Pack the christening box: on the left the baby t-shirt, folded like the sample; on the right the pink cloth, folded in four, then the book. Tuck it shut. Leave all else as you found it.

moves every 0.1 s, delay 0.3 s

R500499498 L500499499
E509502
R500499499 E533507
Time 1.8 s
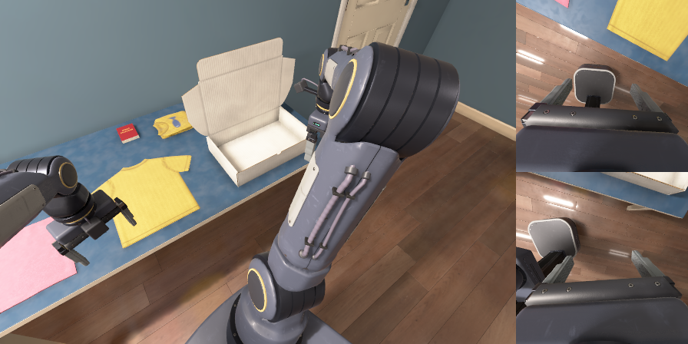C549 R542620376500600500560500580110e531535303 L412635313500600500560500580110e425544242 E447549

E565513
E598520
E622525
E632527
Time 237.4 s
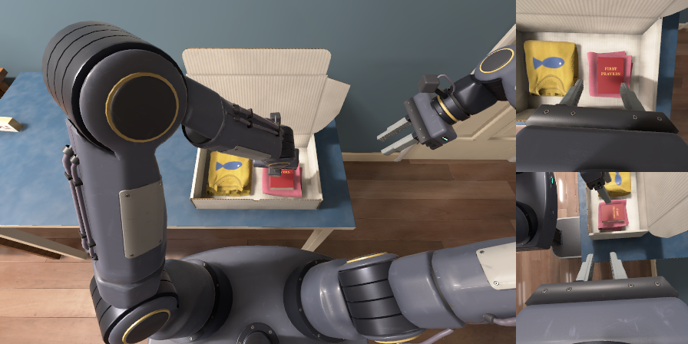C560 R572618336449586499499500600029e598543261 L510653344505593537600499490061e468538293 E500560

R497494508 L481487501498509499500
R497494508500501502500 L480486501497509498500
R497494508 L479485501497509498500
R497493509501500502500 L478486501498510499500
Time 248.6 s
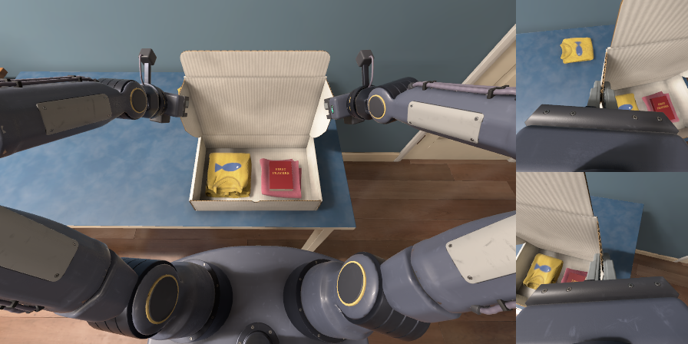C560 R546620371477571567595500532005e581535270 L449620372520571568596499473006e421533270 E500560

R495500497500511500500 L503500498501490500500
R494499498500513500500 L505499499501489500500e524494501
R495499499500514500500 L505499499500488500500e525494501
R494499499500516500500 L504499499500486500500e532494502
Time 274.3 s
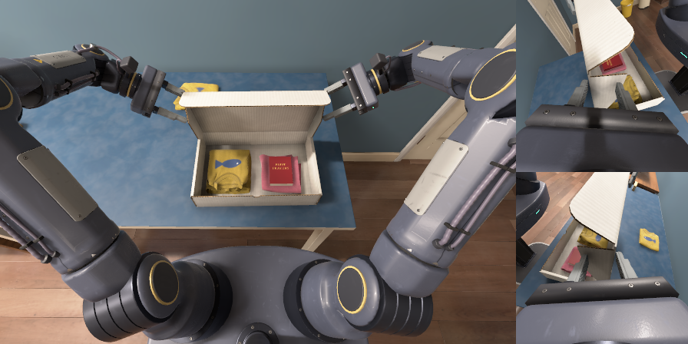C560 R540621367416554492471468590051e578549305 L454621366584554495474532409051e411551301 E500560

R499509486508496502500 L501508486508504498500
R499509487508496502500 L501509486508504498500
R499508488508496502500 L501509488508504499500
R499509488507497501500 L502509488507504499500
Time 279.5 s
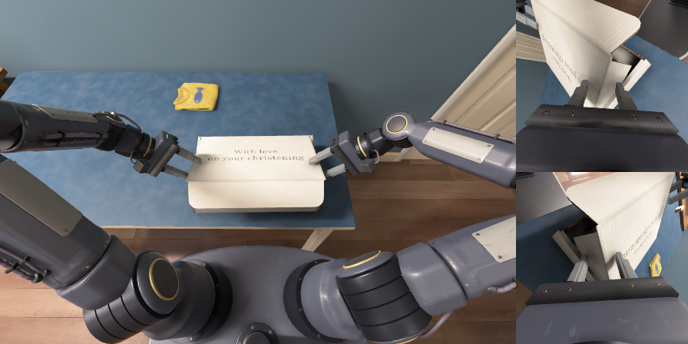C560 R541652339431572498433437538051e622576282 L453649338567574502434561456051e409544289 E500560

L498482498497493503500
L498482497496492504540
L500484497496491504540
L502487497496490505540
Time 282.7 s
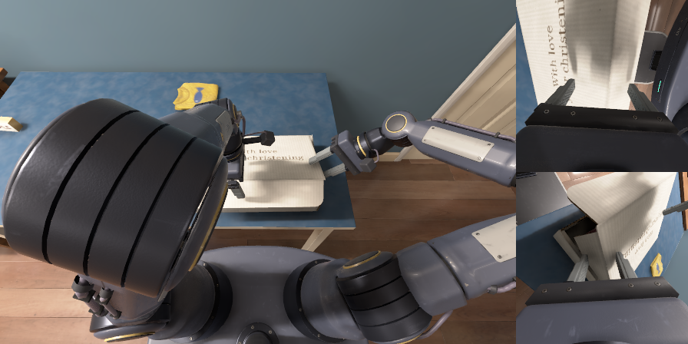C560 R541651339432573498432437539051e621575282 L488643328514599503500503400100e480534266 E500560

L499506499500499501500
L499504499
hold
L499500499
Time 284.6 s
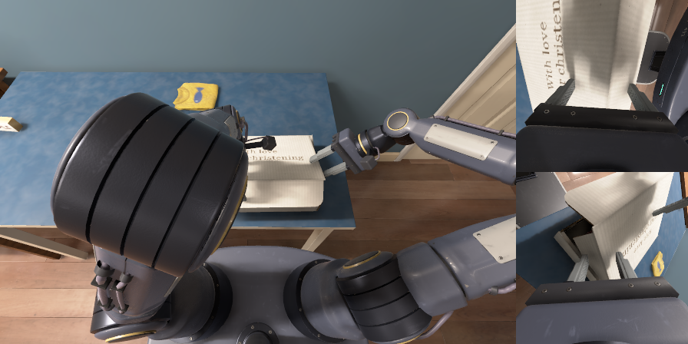C560 R541649339433574499432439542051e620573281 L489647328513599502501502400100e483536268 E500560

R500486502496506497500
R500489502496506496460
R499492502496507496460
R498495504495508496460
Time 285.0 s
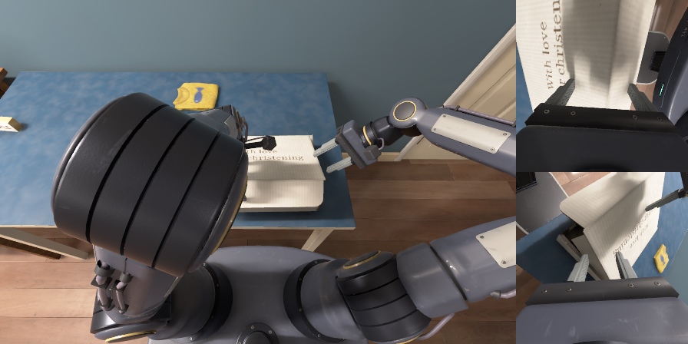C560 R543643340436577500434445550051e617566279 L489647328513599502501502400100e483536268 E500560

R494498508493509495500
R488499513492511494463
R480500520492513493500
R474501524492513493500
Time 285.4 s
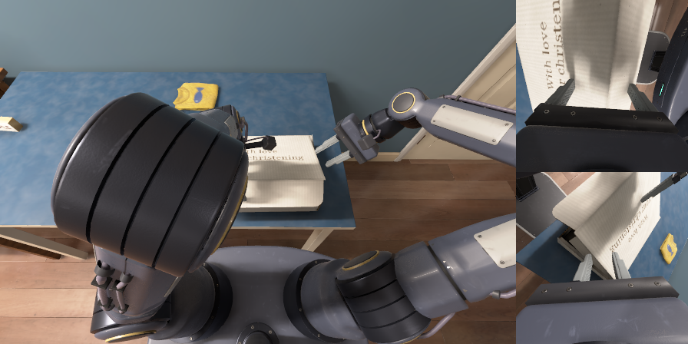C560 R542640342440580501437453562030e612561279 L489647328513599502501502400100e483536268 E500560

R469502528491513493500
R467502530491513493500
R464502531491514492500
R464503530492514492500
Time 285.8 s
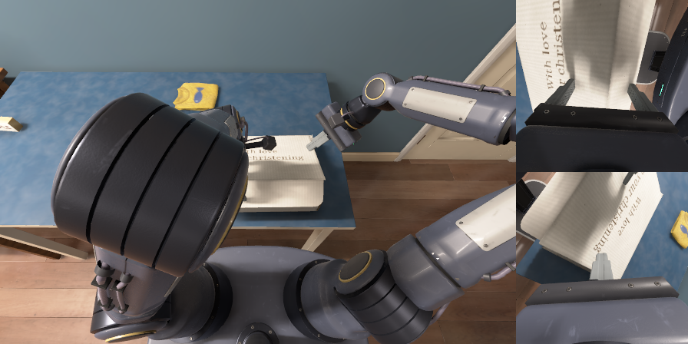C560 R533640352449586500446468578000e604558290 L489647328513599502501502400100e483536268 E500560

R466504527493512493500
R466506526493511494500
R464510526493511494500
R463514526493511495500
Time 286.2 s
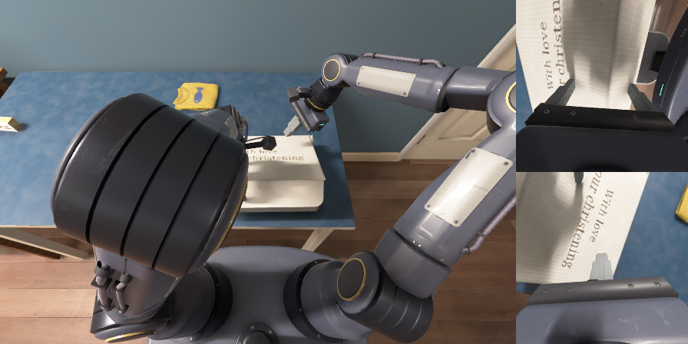C560 R518642365459591497461485591000e590559308 L489647327513599502501502400100e483536268 E500560

R463517526494510495500
R466519523494510495500
R470519519494510495500
R476519514495509495500
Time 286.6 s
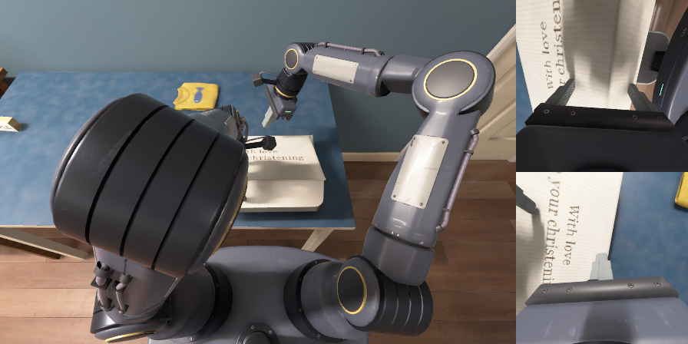C560 R503647377466594493475499597000e573566323 L489647327513599502501502400100e483536268 E500560

R483518508496508496500
R489516503496506497500
R493515501498503498500
R496514499499502499500
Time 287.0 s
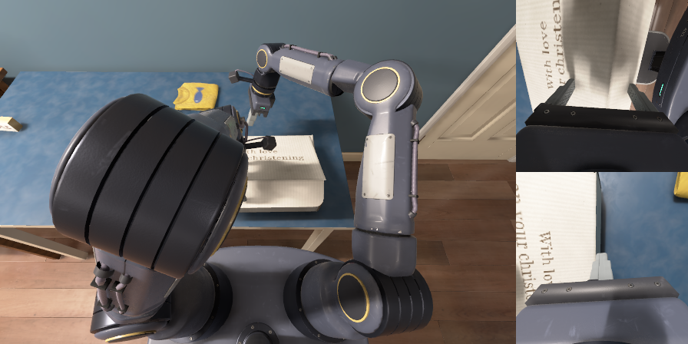C560 R491656385472595488489509599000e556576332 L489647327513599502502502400100e484536268 E500560

R496513497
R497512497
R498512496500501499500
R499512495
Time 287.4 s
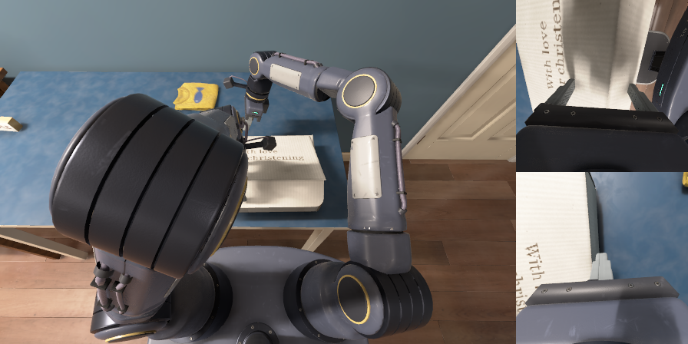C560 R488663385474595486495513599000e550581335 L489647327513599502501502400100e483536268 E500560

R498510494
R499508494
R500504496500501500500
hold
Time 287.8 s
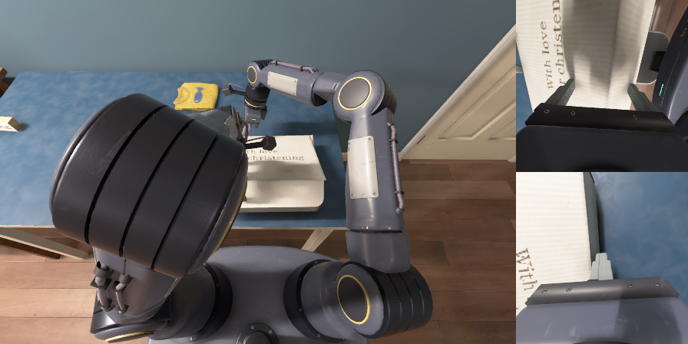C560 R487668384474596486496513599000e549583336 L489647327513599502501502400100e483536268 E500560

hold
hold
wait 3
R501499499
hold
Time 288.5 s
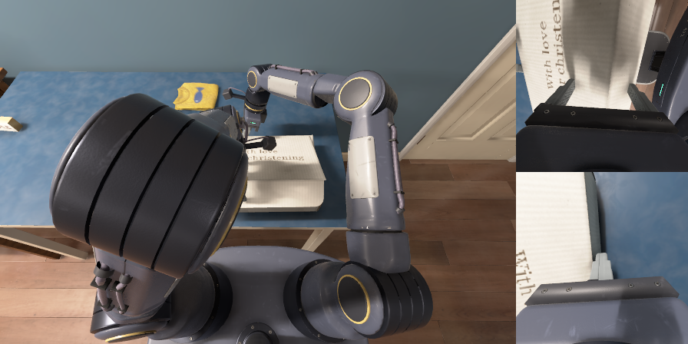C560 R487670383474596486497513599000e549583336 L489647327513599502501502400100e483536268 E500560

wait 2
L499501499502500500500
L498503499504500499500
L498503499505500499500
L499503501504500500500
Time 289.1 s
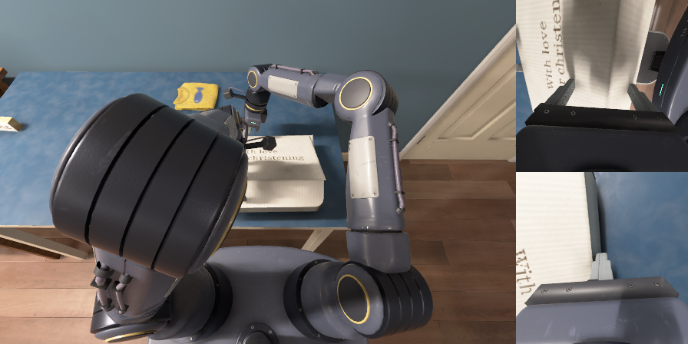C560 R487670383474596486497513599000e550583336 L489647327513599502501502400100e483536268 E500560

L500503503504500500500
L500503505504500500500
L500503505503500500500
L500503506503500500500
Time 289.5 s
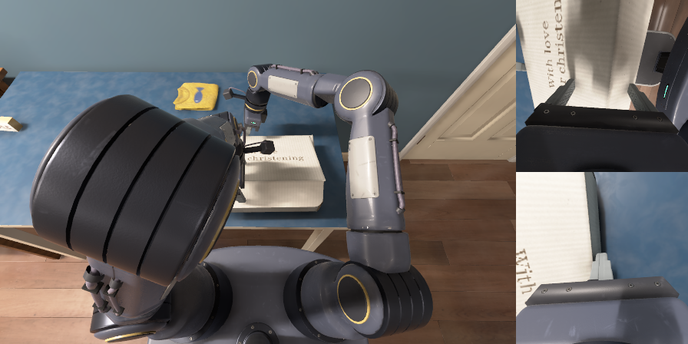C560 R487670383474596486497513599000e550583336 L488648328514599508501508400100e482535267 E500560

L500503506
L500502506502500500500
L500502507502500500500
L500502507
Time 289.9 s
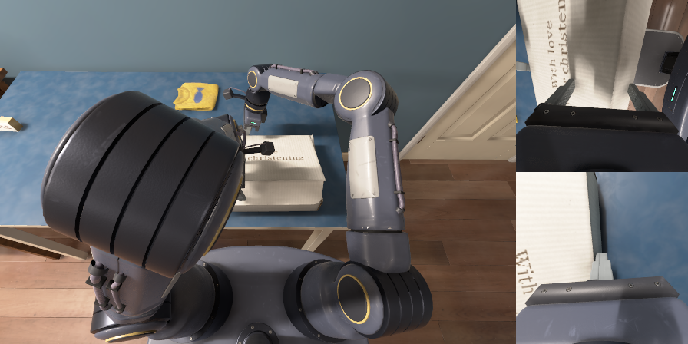C560 R487670383474596486497513599000e549583336 L488650330514598512501512401100e483535268 E500560

L500502506
L500502506
L500501505500500500500
L500501505
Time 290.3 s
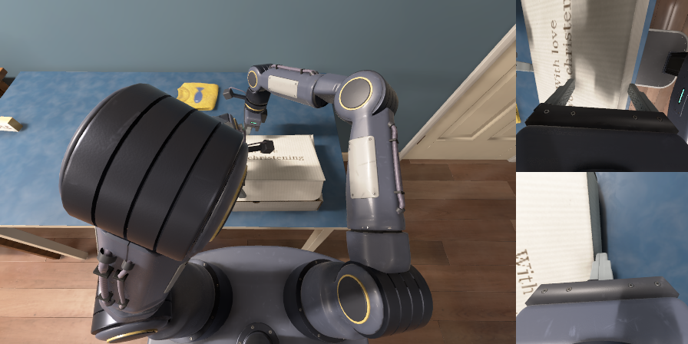C560 R487670383474596487497513599000e550583336 L488651333514598513501513401100e483536271 E500560

L500501505500500500500
L500501504
L500500503
L500500502
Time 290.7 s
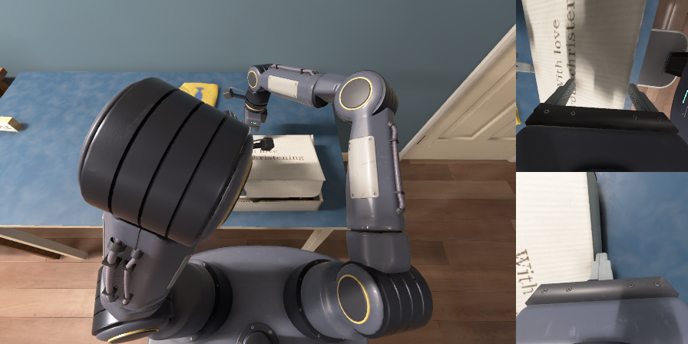C560 R487670383474596487497513599000e549583336 L488652335514598512501512401100e484537273 E500560

L500500502
L500500502500500500500
hold
hold
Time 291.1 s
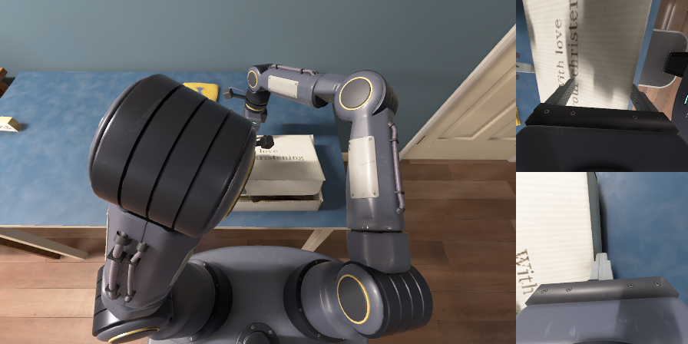C560 R487670383474596487497513599000e549583336 L488652336514598511501511401101e485538275 E500560

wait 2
L500501501503500500500
L500502501
L500503500503500500500
L500504500504499500500
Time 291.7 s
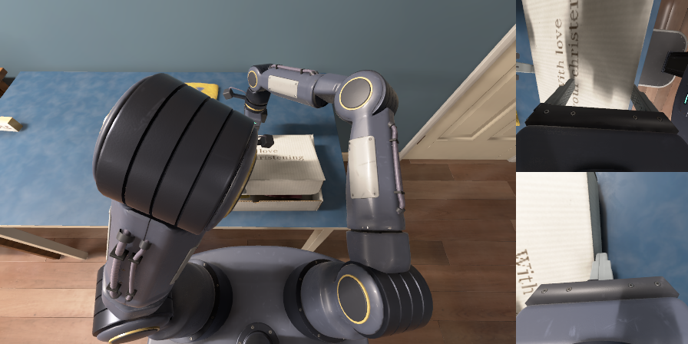C560 R487670383474596487497513599000e549583336 L488652336514599510501510401101e485538275 E500560

L500505500504500500500
L500505500504500500500
L500505500504500500500
L500505499505500500500
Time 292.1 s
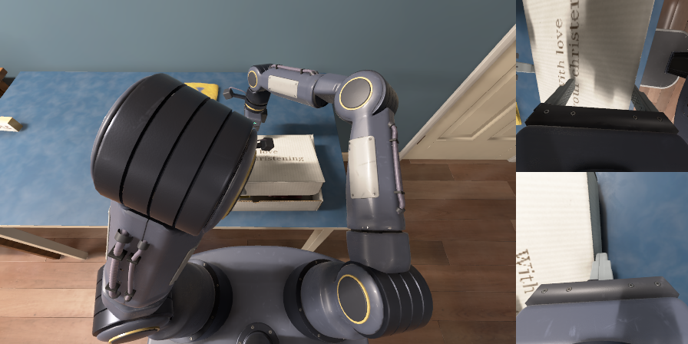C560 R487670383474596487497513599000e550583336 L488653336513598514502514401100e485538275 E500560

L500505499505500500500
L501505499505500499500
L501505499505500499500
L500504499504500500500
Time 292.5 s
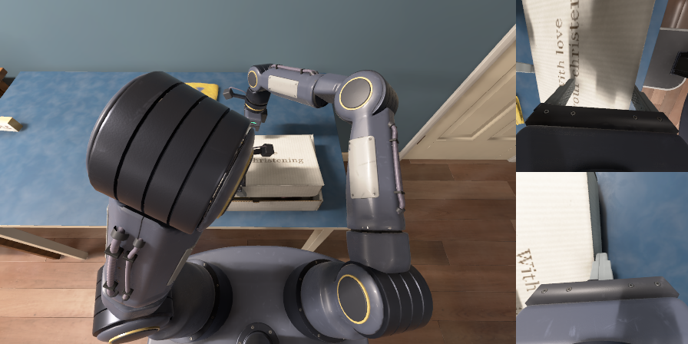C560 R487670383474596487497513599000e549583336 L488656335513597519502519402100e484537275 E500560

L500503499504500500500
L500502499503500500500
L500501499502500500500
hold
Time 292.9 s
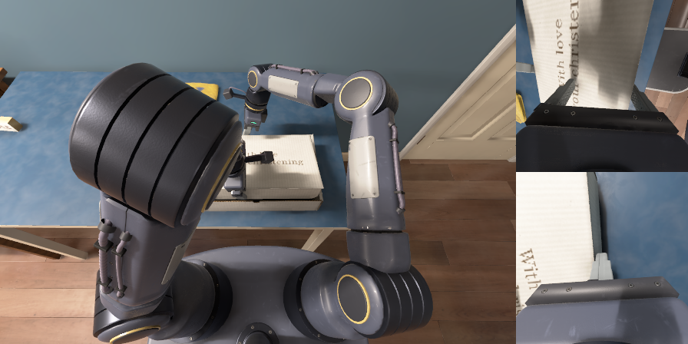C560 R488670383474596487497513599000e550583336 L488658335514596524502524403100e482537276 E500560

hold
hold
L500499499
L500499497
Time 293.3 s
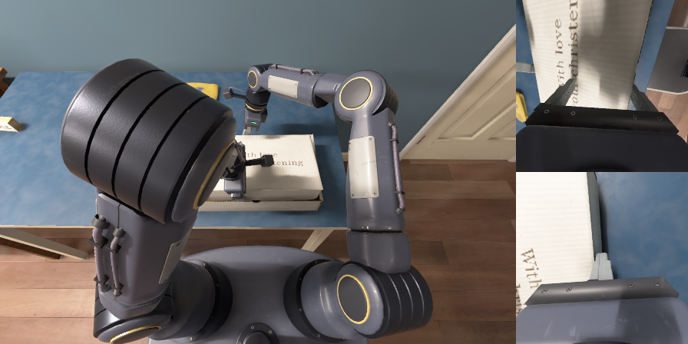C560 R487670383474596487497513599000e549583336 L488659334514596526502526403100e481536277 E500560

L500498495
L500498494500500500500
L500498494
L500498493499500500500
L500498493
